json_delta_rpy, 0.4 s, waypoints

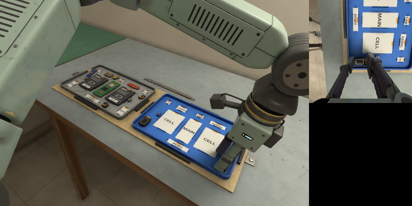R 523 -310 26, 5 13 -99, 95 -32 0, 33. Camera 219 -205 381, 77 16 -62, 26 -96 7

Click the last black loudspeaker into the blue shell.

{"arm": {"position": {"x": 0.2, "y": -0.1, "z": 3.5}, "rotation": {"roll": 0.0, "pitch": 0.3, "yaw": -0.1}, "grip": 0.18}}
